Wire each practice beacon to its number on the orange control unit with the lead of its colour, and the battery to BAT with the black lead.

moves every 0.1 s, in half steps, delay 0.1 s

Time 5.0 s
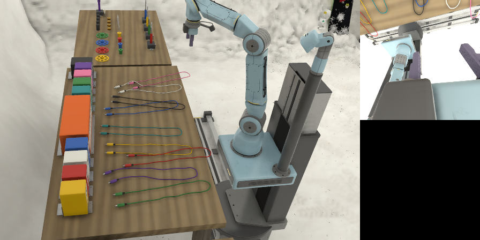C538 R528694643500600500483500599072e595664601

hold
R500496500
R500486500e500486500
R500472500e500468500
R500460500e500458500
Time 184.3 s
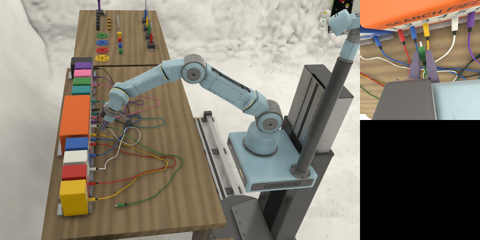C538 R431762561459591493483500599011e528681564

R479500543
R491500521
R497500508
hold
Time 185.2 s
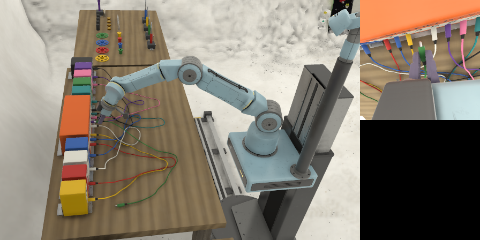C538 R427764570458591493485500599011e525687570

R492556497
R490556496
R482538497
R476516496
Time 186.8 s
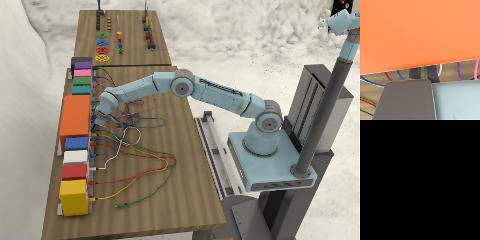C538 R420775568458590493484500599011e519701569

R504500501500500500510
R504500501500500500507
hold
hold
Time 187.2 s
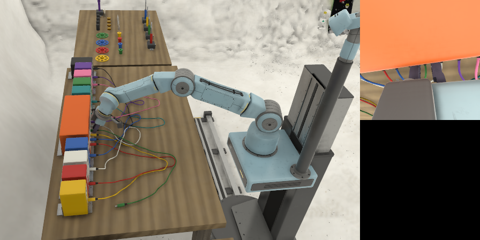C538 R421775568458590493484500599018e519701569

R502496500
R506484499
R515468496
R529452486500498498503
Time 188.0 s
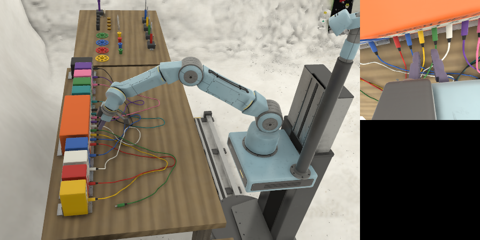C538 R432764557458590492482500598021e527682563

R545500410500496500500
R545500412500494500500
R545502412500494500500
R547502410500494500500
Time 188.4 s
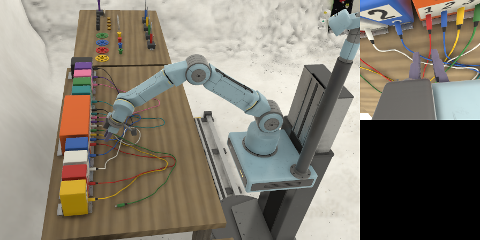C538 R442764537458590491478500598021e532675552

R545500410
R545500408500496498500
R545500412500494498500
R545502412500494500500
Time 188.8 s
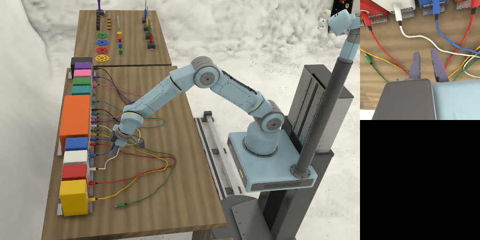C538 R450764520459591489475500597021e536671543

R545500410500494500500
R545500410500494500500
R547500410500496500500
R547502410500496500500
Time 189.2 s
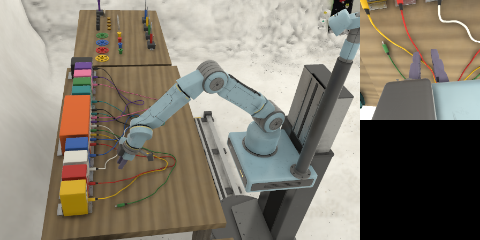C538 R461764500459590488471500596021e542669530

R545500410500494500500
R544500414500494500500
R542502418500496500500
R533502434500496500500
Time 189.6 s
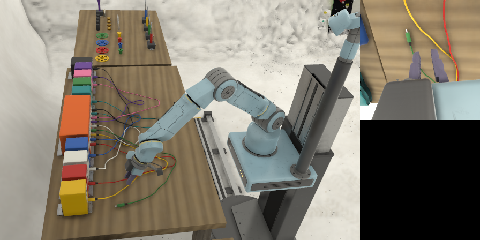C538 R472764479460590486467500595021e551669515

R521500457
R509500479
R503500492
R500500500
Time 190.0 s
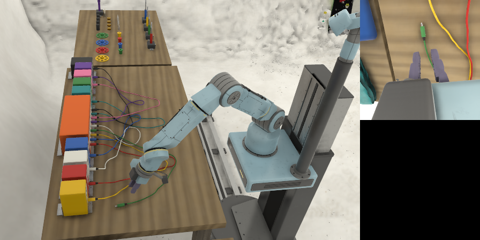C538 R475764473460590486466500594021e553669511

hold
R498502500
R492516499
R483536495500502500500
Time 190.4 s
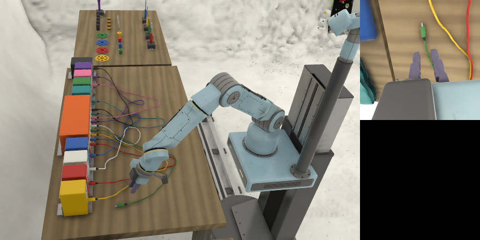C538 R474766473460590485466500594021e552670511

R469560491500504500500
R463572490500504500500
R467566493
R475550494498502500500
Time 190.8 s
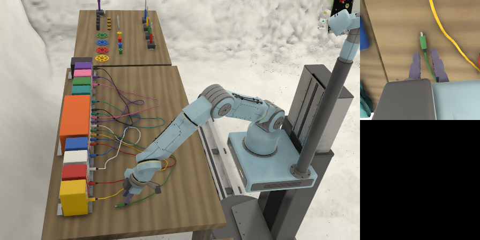C538 R467780471460591487469500595021e545682507

R485532495
R492520497
hold
hold
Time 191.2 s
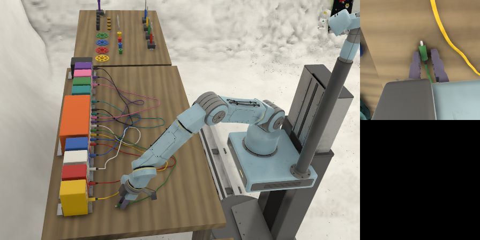C538 R465785470460590486469501595021e543687507

R500500500500500500479
hold
hold
hold
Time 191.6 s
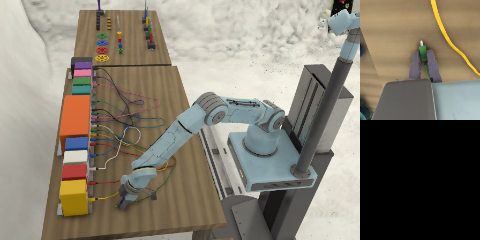C538 R465785470460590486469501595012e543687507

hold
hold
hold
hold
R500488500
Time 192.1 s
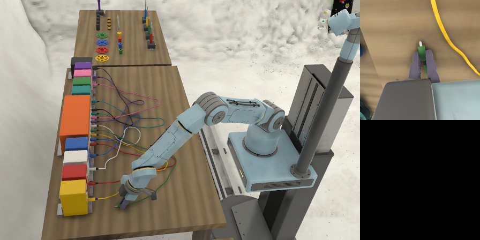C538 R465785470460590486469501595011e543687507

R500472500
R500450500
R500434500
R500428500
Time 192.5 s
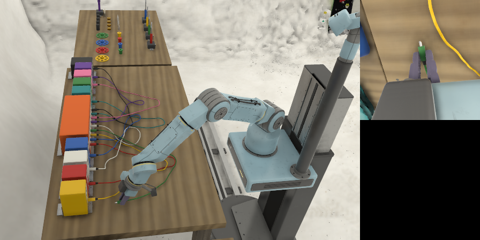C538 R465775470460590486469501595011e545681508

R500432500
R500446500
R500464500
R498482500
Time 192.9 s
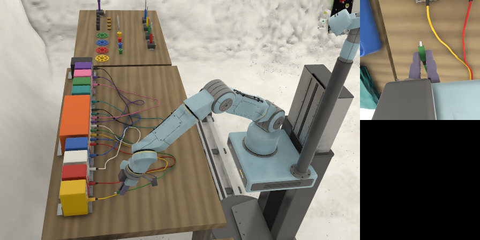C538 R465763470460590486469501595011e548675511

hold
hold
hold
B500499500
B500495500
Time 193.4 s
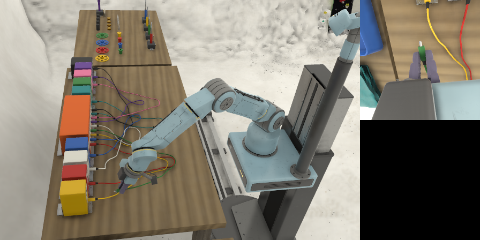C538 R465762470460590486469501595011e548675511

B500489500
B500481500
B500472500
B500464500
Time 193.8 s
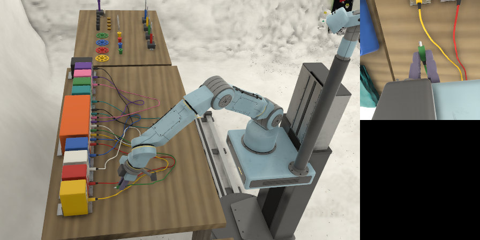C538 R463762478460590486469501595011e547675519

B500458500
B500452500
B501446501
B501442501
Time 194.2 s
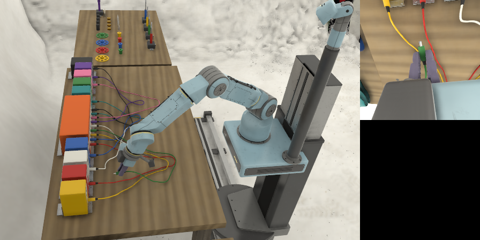C538 R460762498460590486469501595011e543675539

B499438500
B499436500
B501434500
B500432500
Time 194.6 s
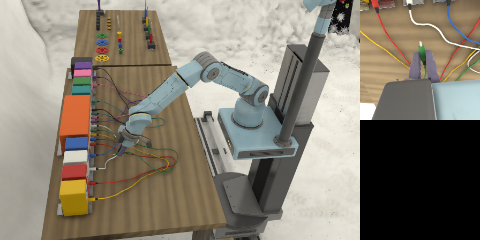C538 R455762526460590486469501595011e538675567

B499431500
B500433501
B500435501
B500439500
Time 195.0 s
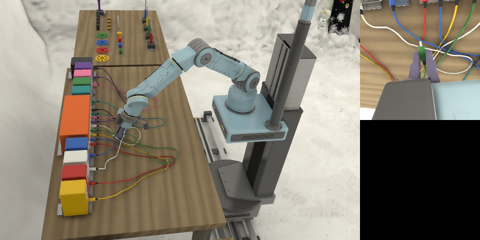C538 R451762552460590486469501595011e535675589

B500443500
B500447500
B500452500
B500459500
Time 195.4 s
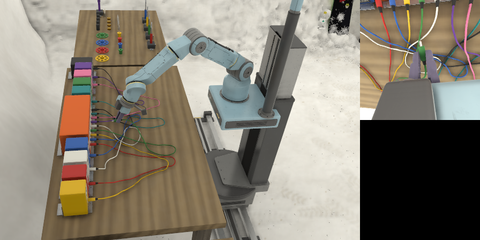C538 R446762576460590486469501595011e530675614

B500466500
B500472500
B500480500
R500500498 B500489500
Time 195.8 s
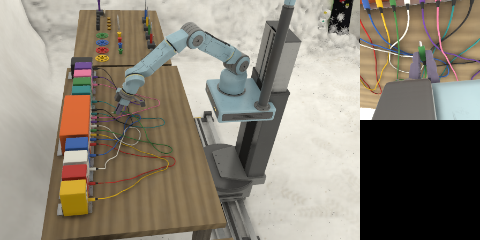C538 R444762591460590486469501595011e527675632

hold
hold
hold
hold
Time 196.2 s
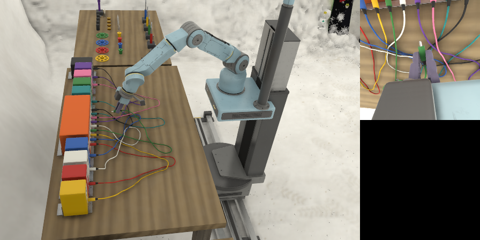C538 R444762591460590486469501595011e527675632

hold
R492500515
R482500534500502500500
R468500558500506500500
R460500574500506500500
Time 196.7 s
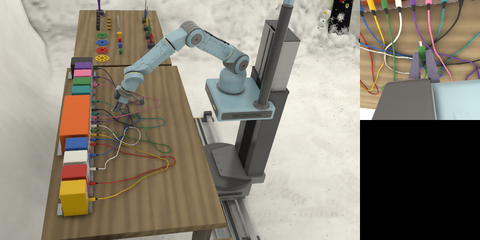C538 R441762596460590486470501595011e525675636

R454500586500506500500
R453500588500506500500
R454500586500508500500
R451500587500508500500
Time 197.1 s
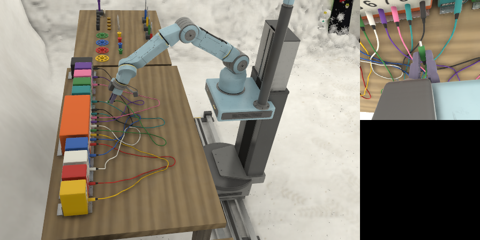C538 R431762615459590489475501597011e518676647

R451500587500508500500
R454502586500506500500
R454502586500506500500
R456500582500506500500
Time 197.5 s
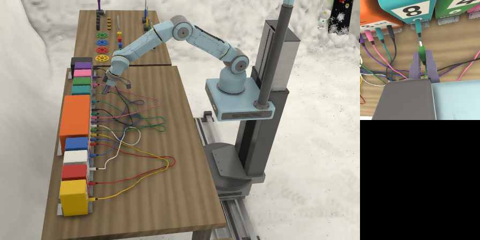C538 R420763634459591491480501598011e511679658

R465498563500506500500
R477500541
R489500518
hold
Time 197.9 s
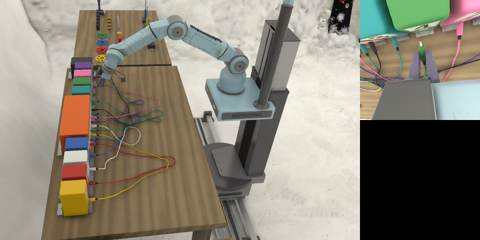C538 R414762646458591492483501599011e508682663

hold
R500500500
hold
hold
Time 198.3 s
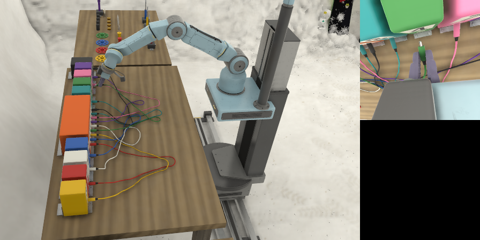C538 R414763646458591492483501599011e508682663

hold
R500518500
R500540500500502500500
R494556499500502502500
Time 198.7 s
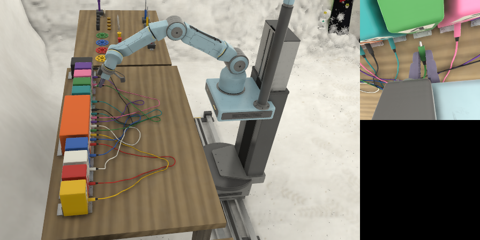C538 R414767646458591492484501599011e507684663

R490554498
R484536497
R476514496502500500500
R476502496
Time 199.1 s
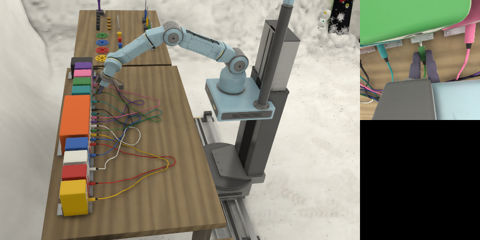C538 R411775646458590492484501599011e504689663

R478502496
R478498496
R474500496
R476500496
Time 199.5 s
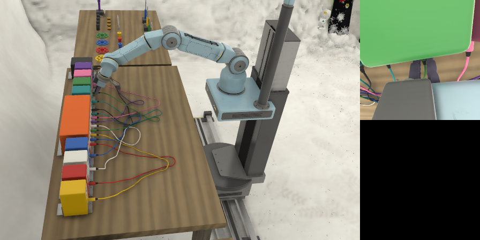C538 R407775645459591493485500599011e502696661

R486498498
R494498499
R502498500
R504498501
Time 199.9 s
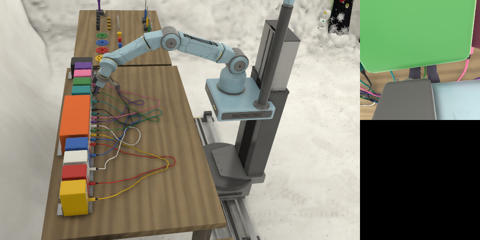C538 R407775645459591493484500599011e502696662

hold
hold
R504498501500500500510
R504498501500500500507
hold
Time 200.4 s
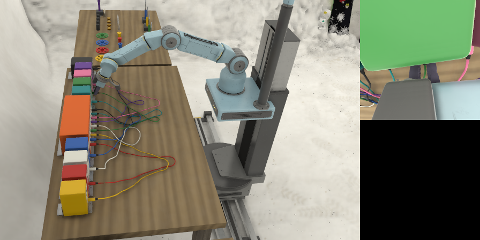C538 R407775645458590493484500599016e502694662

hold
R500498500
R504486499
R512470500500500500540
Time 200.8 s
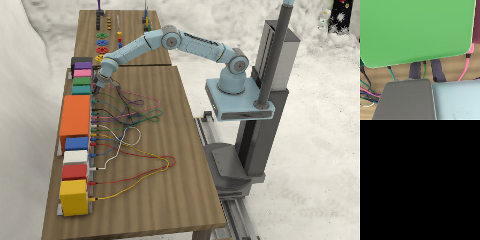C538 R407775645458590493484500599018e503693662

R526452502500500500540
R538440504500500500540
R553436509500502500539
R565442513
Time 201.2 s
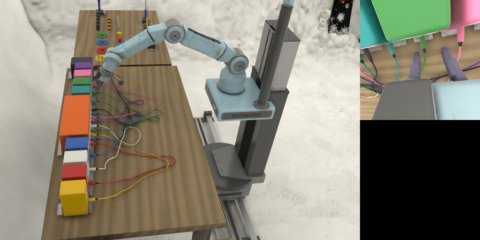C538 R413765646457590493484500599046e507684662

R571444514
R573446514
R573448514
R569450513
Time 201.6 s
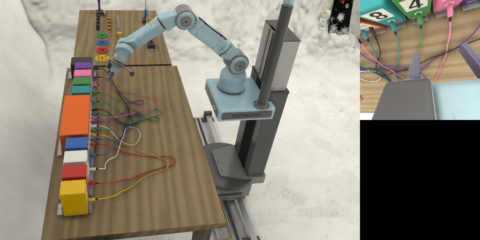C538 R429751649457590493485500599072e523662665

R553462509
R536476506
R516490503
hold
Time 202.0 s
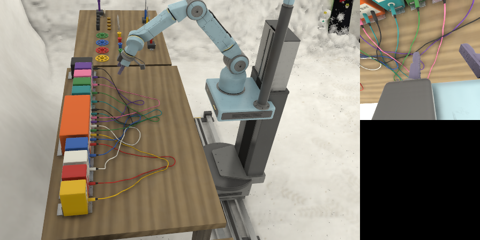C538 R439744651457590493485500599072e530655666

hold
hold
hold
hold
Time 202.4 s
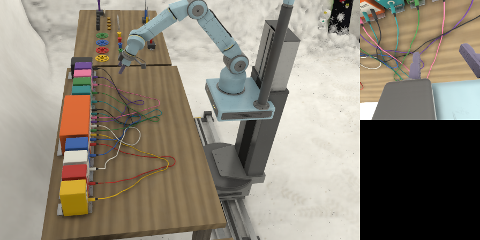C538 R440744651457590493485500599072e531655666

hold
hold
hold
hold
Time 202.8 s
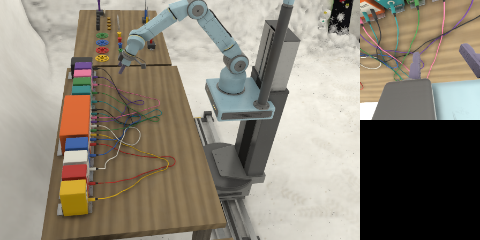C538 R440744651457590493485500599072e531655666

hold
hold
hold
hold
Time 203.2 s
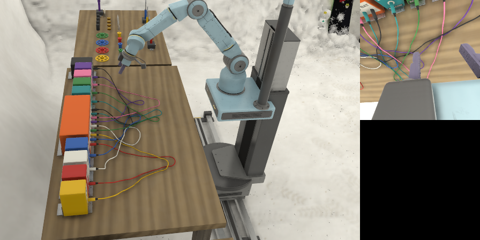C538 R440744651457590493485500599072e531655666

done
